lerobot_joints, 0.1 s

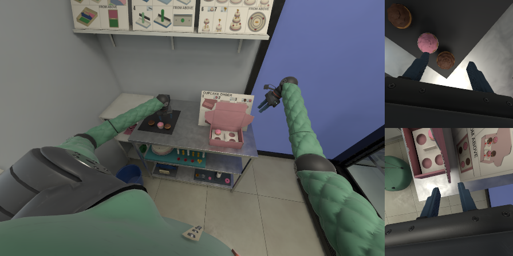R joints 59 2 -26 51 50 -104 -84, 998 -4 275, -15 40 -91, 94 35 -1, 35. L joints 14 56 -18 95 44 -84 61, 723 633 124, 19 18 -97, 72 -70 1, 75. Torso joints 930. Base. Head 30 46. Camera 137 47 840, 60 34 -72, 50 -87 0
{"right_j1.pos": 58.6, "right_j2.pos": 1.6, "right_j3.pos": -26.1, "right_j4.pos": 50.8, "right_j5.pos": 49.7, "right_j6.pos": -103.8, "right_j7.pos": -84.3, "right_grip.pos": 32, "left_j1.pos": 14.4, "left_j2.pos": 56.1, "left_j3.pos": -18.2, "left_j4.pos": 95.2, "left_j5.pos": 44.3, "left_j6.pos": -83.7, "left_j7.pos": 60.8, "left_grip.pos": 68, "t1.pos": 930.3, "forward.pos": 0.0, "left.pos": 0.0, "turn_left.pos": 0.0, "pan.pos": 29.7, "tilt.pos": 45.7}

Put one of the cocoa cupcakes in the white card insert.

{"right_j1.pos": 58.6, "right_j2.pos": 1.6, "right_j3.pos": -26.1, "right_j4.pos": 50.7, "right_j5.pos": 49.7, "right_j6.pos": -103.7, "right_j7.pos": -84.4, "right_grip.pos": 32, "left_j1.pos": 11.6, "left_j2.pos": 58.7, "left_j3.pos": -15.7, "left_j4.pos": 92.5, "left_j5.pos": 46.2, "left_j6.pos": -81.1, "left_j7.pos": 59.0, "left_grip.pos": 68, "t1.pos": 930.3, "forward.pos": 0.0, "left.pos": 0.0, "turn_left.pos": 0.0, "pan.pos": 29.6, "tilt.pos": 45.8}
